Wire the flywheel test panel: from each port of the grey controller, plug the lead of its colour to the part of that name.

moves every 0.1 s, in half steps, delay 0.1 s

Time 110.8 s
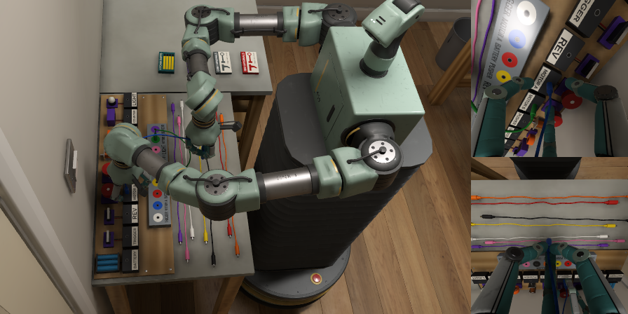C558 R516788431505600499459501409001t500489647i506505646m496504645e512735501 L464806410497600500460499408061t500537647i534480647m466481647e525735371

L501486496
L501486496
L501486496
L502484494
L504484495499502497500
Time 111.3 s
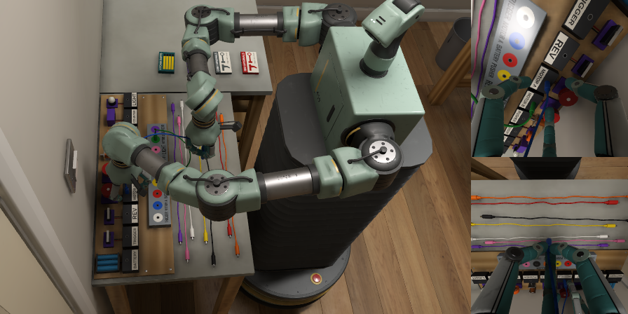C558 R516788431505600499459501409001t500489647i506505646m496504645e512735501 L464804409497600500460499408063t500537647i535479647m465480647e525733370

L504484495
L501486496
L501486496
L502486494
L502484494
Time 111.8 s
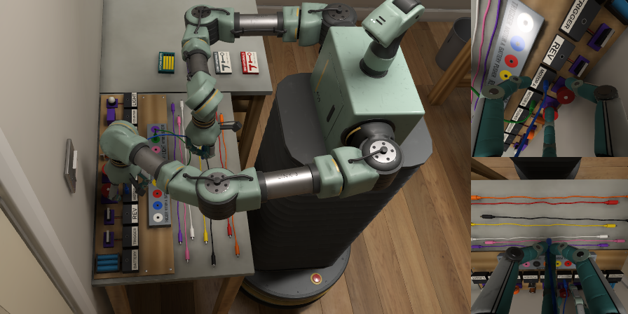C558 R516788431505600499459501409001t500489647i506505646m496504645e512735501 L464801408498600500459499409063t500537647i535479647m465480647e525731370

L502484494
L502484494
L502486494
L502486494
L501486496
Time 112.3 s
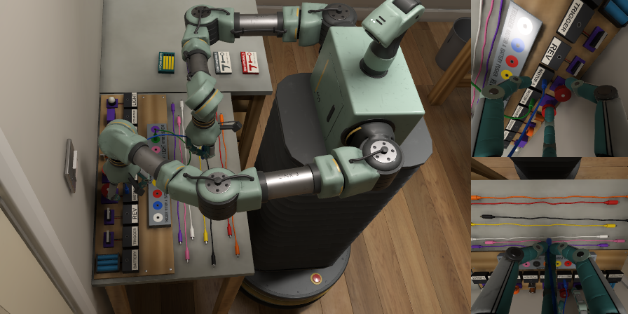C558 R516788431505600499459501409001t500489647i506505646m496504645e512735501 L463798407498600500459499409063t500537647i535479647m465480647e525729369

L502484494
L502484494
L502484494
L501486496
L503486497
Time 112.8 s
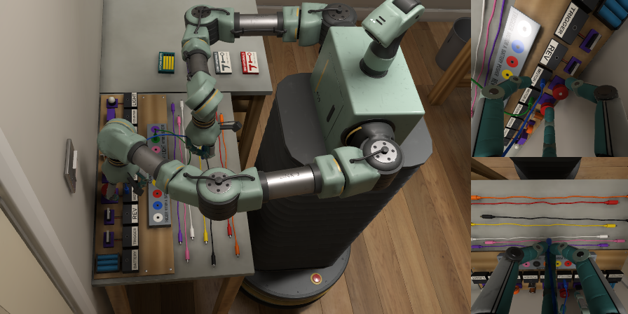C558 R516788431505600499459501409001t500489647i506505646m496504645e512735501 L463795405498600500459499409063t500537647i535479647m465480647e525728369

L503490497
hold
hold
hold
L504484501t500510500i505497500m495497500
L504468501499498502500t500512500i507496500m493496500
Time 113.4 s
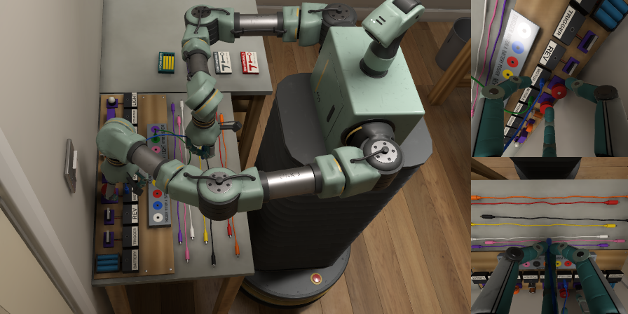C558 R516788431505600499459501409001t500489647i506505646m496504645e512735501 L463794405498600500459499409064t500538647i536479647m464480647e525727368

L504438501500500506500t500509500
L504412501499500510500m497498500
L504388501500500513500
L506376500499500515500
L511374498499498515500
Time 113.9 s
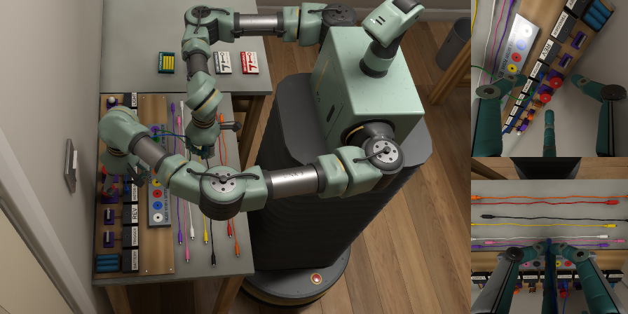C558 R516788431505600499459501409001t500489647i506505646m496504645e512735501 L463778405492600500460496409081t500548647i542476647m458476647e526715363

L518384489498496512500
L536408476500492506500
L556434460500488500500
L578462444502482494500
L594482431502478488500
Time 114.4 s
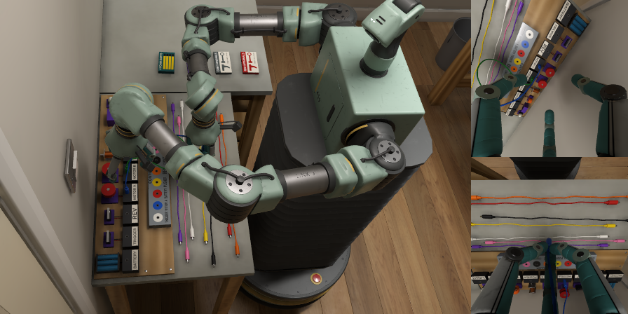C558 R516788431505600499459501409001t500489647i506505646m496504645e512735501 L471756399486599498466494406081t500548647i542476647m458476647e532703352

L602496423501476484500
R503498499 L605502422502474482500
R503498492 L604512424501474484500
R502498482 L601522427500476487500
R502496458 L595540431499478491500
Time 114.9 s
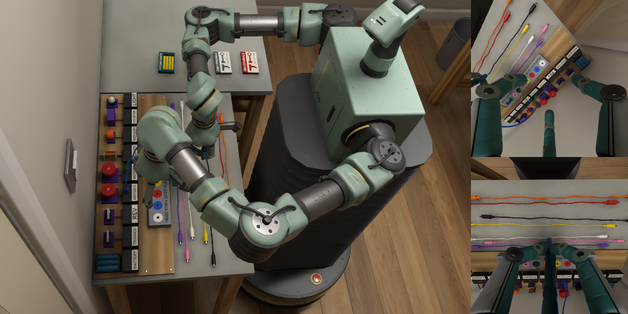C558 R516788430505600499459502409001t500489647i506505646m496504645e512735500 L494758381497600498485498401081t500548647i542476647m458476647e545705332

R497496434499500502500 L589558437498480495500
R484498416 L581576443499480497500
R463502409499498502500 L573588449499482497500
R435506419 L567596451499484497500
R414510430 L566600455498486499500
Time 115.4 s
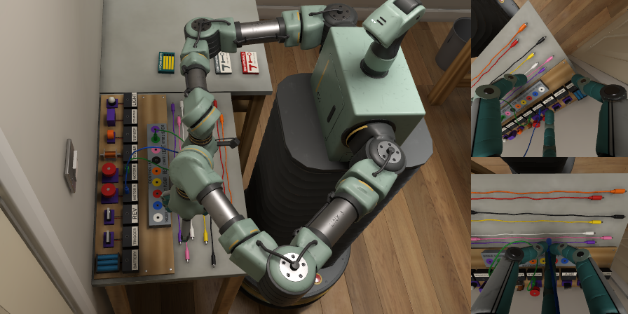C558 R510788412505600500460502409001t500489647i506505646m496504645e513734483 L511775367500600497499497400081t500548647i542476647m458476647e558716317

R401516445 L564600456498486499500
R402520454 L562598460498486499500
R414524466 L552590465498488499500
R432526477 L541580474498490499500
R455524489 L526558486
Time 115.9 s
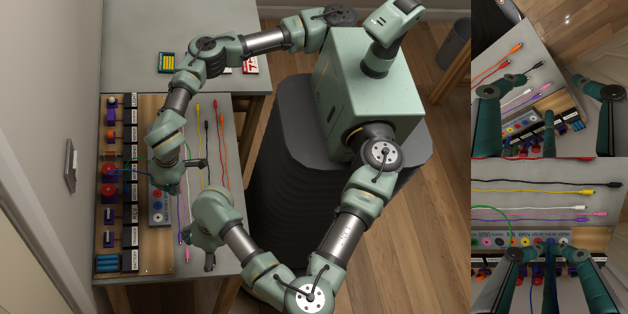C558 R491793402505600500460502409001t500489647i506505646m496504645e517732466 L523795359501600496509496400081t500548647i542476647m458476647e570728309

R473518497 L512538496
R489510502 L504516499
hold
hold
R503496503 L503498503
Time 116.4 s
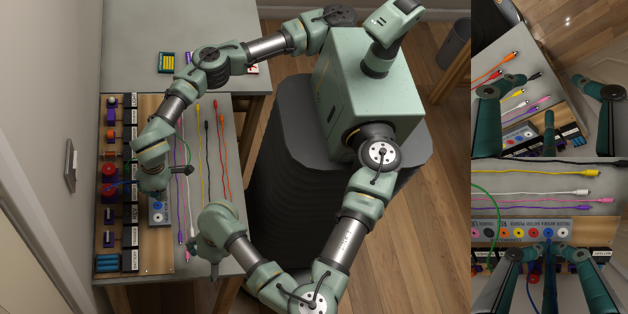C558 R486796401504600499460501409001t500489647i506505646m496504645e519733463 L525802357501600496510496401081t500548647i542476647m458476647e571730309

hold
hold
L501496503
hold
L499496504
R505496504
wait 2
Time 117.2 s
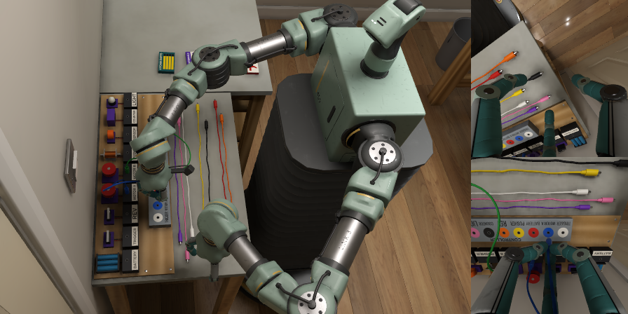C558 R486796401504600499460501409001t500489647i506505646m496504645e518733464 L525802358501600496510496401081t500548647i542476647m458476647e571731309

R503496503
hold
Lt500489500i494503501m506503501
Li497502502m503502502
Li497502502m503502502
Li497502502m503502502
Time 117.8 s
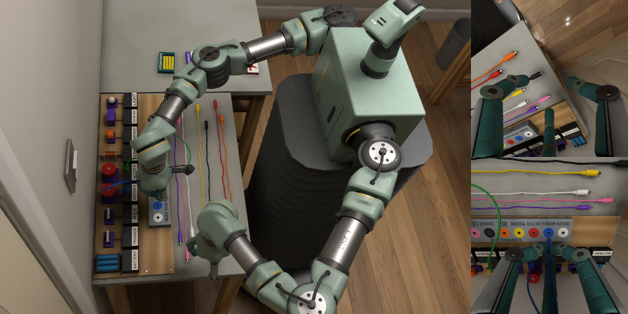C558 R486796401504600499460501409001t500489647i506505646m496504645e518733464 L525802358501600496510496401069t500538647i539477648m461478648e571730309

Li496503501m505503501
Li495503501m505503501
Li494503500m506504500
Li494503500m506504500
Li494504500m507504500
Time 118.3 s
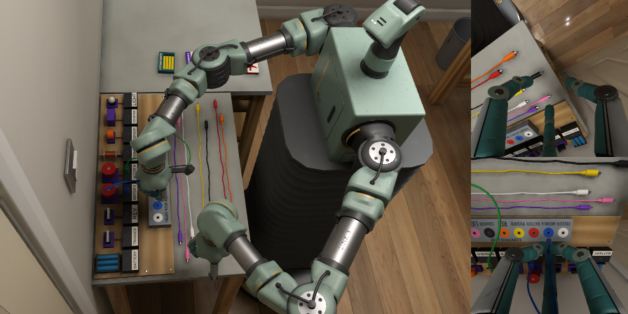C558 R486796401504600499460501409001t500489647i506505646m496504645e518733464 L525802358501600496510496401056t500538647i531482649m470483649e571731309

Li494504500m507504500
Li494504499m507504499
Li493504499m507504499
Li493503499m507504499
Li494503499m507504499
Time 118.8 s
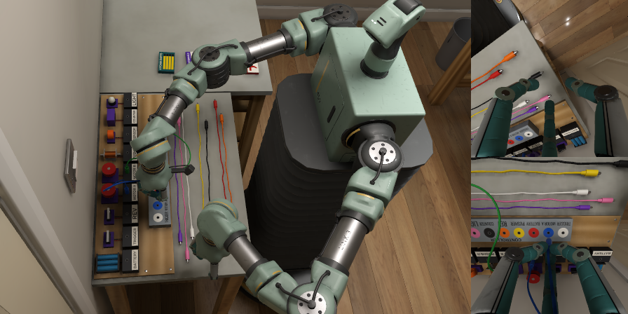C558 R486796401504600499460501409001t500489647i506505646m496504645e518733464 L525802358501600496510496401042t500538647i522487649m479488649e571731309

R503502503 Li494503499m507504498
R503514503501500503500 Li494504499m506503498
R503526503502502505500 Li494503499
R503536503502502507500 Li496502499
R503536503
